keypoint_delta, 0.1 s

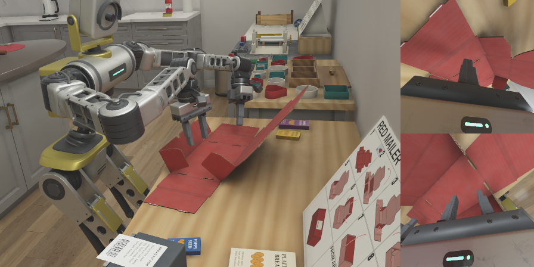R -33 459 1023, 13 99 -1, -77 10 -63, 44. L 114 514 1264, -7 87 -48, 34 -43 -84, 0. Base. Camera 570, -2 40 92, 100 5 0

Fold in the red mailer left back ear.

R505520534511501523505496451 L548518533492479472476481472 B500500500
